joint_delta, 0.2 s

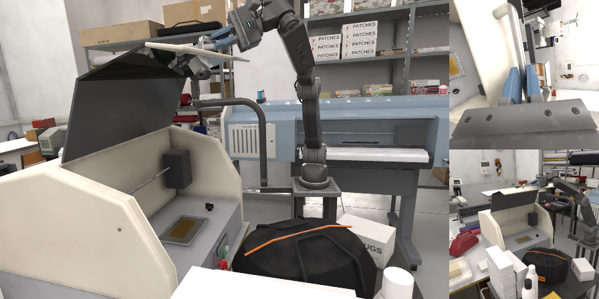R joints 18 23 39 -55 71 -30, 423 -320 561, 27 -90 -34, -7 -36 93, 12. Camera 1161 -192 461, -95 -16 -25, -15 99 -6

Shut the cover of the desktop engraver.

R485467577489495546496
